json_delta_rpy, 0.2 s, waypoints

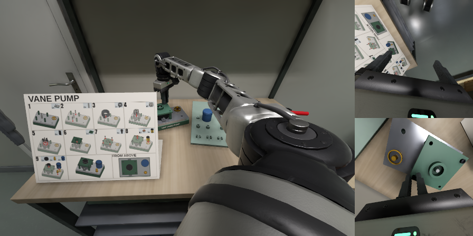R 523 -510 108, 0 0 -100, -11 99 0, 15. L 402 39 288, 0 0 -100, 0 100 0, 110. Base. Head -52 36. Camera 94 -69 439, 50 -64 -59, -79 -62 0

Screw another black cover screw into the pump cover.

{"right": {"position": {"x": -1.5, "y": -0.5, "z": 8.5}, "rotation": {"roll": 0.0, "pitch": 0.0, "yaw": 0.8}, "grip": 0.21}, "left": {"position": {"x": -0.1, "y": -0.3, "z": 0.0}}, "head": {"pan": 0.1, "tilt": 0.0}}
